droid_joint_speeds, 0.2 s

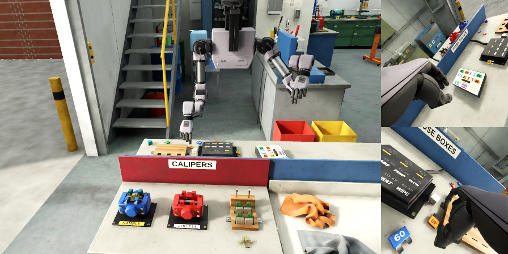R joints 0 0 101 -1 -62 2, 494 -270 44, 5 1 -100, 100 -3 4, 29, tips 16 16 109, 24 77 109, 5 44 74, -11 40 66, -27 38 60. L joints 24 34 124 50 -103 2, 500 330 328, 0 0 -100, -90 44 0, 20, tips 15 -29 124, 22 -64 125, 5 -64 125, -11 -40 67, -27 -38 60. Torso joints 604. Base. Camera 1950 -102 884, -89 -10 -45, -9 100 -3

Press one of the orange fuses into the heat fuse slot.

[-0.01, 0.02, -0.21, 0.08, 0.22, -0.09, 0.69, 0.000, 0.000, 0.000, 0.000, 0.000, 0.000, 0.000, 0.000, 0.000, 0.000, 0.000, 0.000, 0.000, 0.000, 0.000, 0.00, 0.01, 0.00, 0.00, 0.00, 0.00, 0.80, 0.000, 0.000, 0.000, 0.000, 0.000, 0.000, 0.000, 0.000, 0.000, 0.000, 0.000, 0.000, 0.000, 0.000, 0.000, 0.000, 0.000, 0.000, 0.00]
